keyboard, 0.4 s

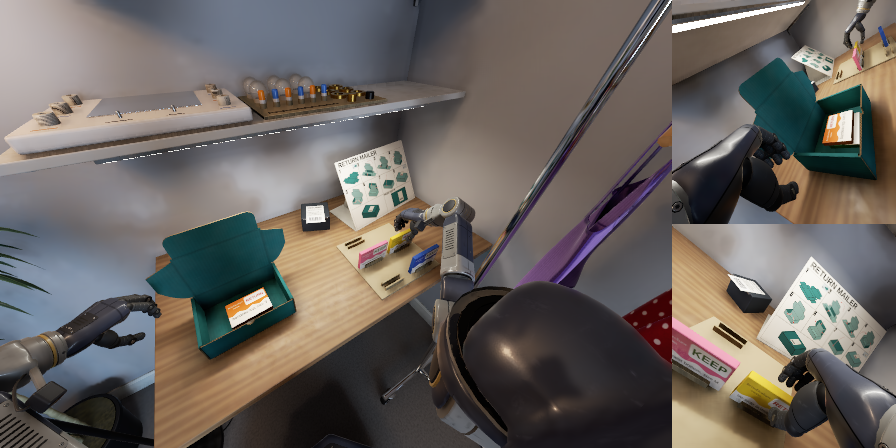R 251 562 621, -9 99 14, -51 -17 84, 38, tips 15 20 124, 21 72 125, 4 73 125, -12 73 121, -28 77 109. L -430 501 244, 11 93 35, -29 37 -88, 33, tips 14 -23 124, 21 -70 125, 4 -70 125, -13 -72 122, -28 -73 110. Base. Camera 651, 0 64 77, 100 0 0

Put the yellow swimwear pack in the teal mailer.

R> a1 f14 w1 x13 thumb 0 5 0 index 0 -7 0 middle 0 -7 0 ring 0 -7 0 little 0 -7 0 L> x1
